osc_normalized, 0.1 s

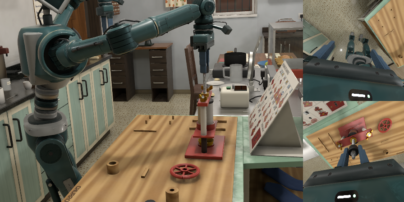R 491 -484 1192, 0 0 -100, -68 -74 0, 29. L 316 157 1295, 0 0 -100, 0 -100 0, 110. Base. Camera -119 -1615 1442, 33 91 -27, 93 -35 -6

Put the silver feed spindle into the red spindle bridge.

[0.000, 0.001, -0.055, 0.000, 0.000, 0.000, 0.68, 0.000, 0.000, 0.000, 0.000, 0.000, 0.000, -1.00, 0.000, 0.000, 0.000]
